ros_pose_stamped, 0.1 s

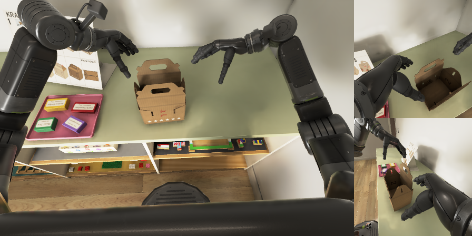R 488 -126 1022, -32 51 -79, 67 72 19, 96, tips 15 -12 123, 21 106 124, 4 106 125, -13 107 122, -27 101 104. L 497 129 1060, -2 -44 -90, -100 8 -2, 96, tips 15 11 123, 21 -104 125, 4 -105 125, -12 -102 122, -27 -100 105. Base. Head -2 57. Camera 75 -3 1389, 52 -2 -85, -4 -100 0
right_pose: {position: {x: 0.4884, y: -0.1257, z: 1.0225}, orientation: {x: -0.317, y: -0.893, z: -0.198, w: 0.252}}
right_gripper: {position: 0.0960}
right_thumb: {thumb_x: 0.0149, thumb_y: -0.0123, thumb_z: 0.1230}
right_index: {index_x: 0.0208, index_y: 0.1063, index_z: 0.1240}
right_middle: {middle_x: 0.0043, middle_y: 0.1065, middle_z: 0.1252}
right_ring: {ring_x: -0.0127, ring_y: 0.1070, ring_z: 0.1220}
right_little: {little_x: -0.0273, little_y: 0.1013, little_z: 0.1038}
left_pose: {position: {x: 0.4968, y: 0.1294, z: 1.0603}, orientation: {x: 0.659, y: -0.718, z: 0.158, w: 0.161}}
left_gripper: {position: 0.0960}
left_thumb: {thumb_x: 0.0152, thumb_y: 0.0109, thumb_z: 0.1233}
left_index: {index_x: 0.0213, index_y: -0.1037, index_z: 0.1246}
left_middle: {middle_x: 0.0038, middle_y: -0.1047, middle_z: 0.1252}
left_ring: {ring_x: -0.0125, ring_y: -0.1023, ring_z: 0.1215}
left_little: {little_x: -0.0270, little_y: -0.0998, little_z: 0.1047}
base: {forward: 0.0000, left: 0.0000, turn_left: 0.000}
head: {pan: -0.040, tilt: 0.993}

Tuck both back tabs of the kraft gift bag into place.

right_pose: {position: {x: 0.4856, y: -0.1231, z: 1.0043}, orientation: {x: -0.380, y: -0.853, z: -0.223, w: 0.279}}
right_thumb: {thumb_x: 0.0150, thumb_y: -0.0127, thumb_z: 0.1227}
right_index: {index_x: 0.0208, index_y: 0.1062, index_z: 0.1240}
right_middle: {middle_x: 0.0045, middle_y: 0.1066, middle_z: 0.1257}
right_ring: {ring_x: -0.0127, ring_y: 0.1069, ring_z: 0.1221}
right_little: {little_x: -0.0286, little_y: 0.1042, little_z: 0.1025}
left_pose: {position: {x: 0.4805, y: 0.1720, z: 1.0560}, orientation: {x: 0.657, y: -0.703, z: 0.193, w: 0.192}}
left_thumb: {thumb_x: 0.0152, thumb_y: 0.0119, thumb_z: 0.1228}
left_index: {index_x: 0.0213, index_y: -0.1063, index_z: 0.1239}
left_middle: {middle_x: 0.0036, middle_y: -0.1059, middle_z: 0.1248}
left_ring: {ring_x: -0.0125, ring_y: -0.1073, ring_z: 0.1216}
left_little: {little_x: -0.0282, little_y: -0.1043, little_z: 0.1025}
base: {forward: 0.0001, left: 0.0001, turn_left: 0.000}
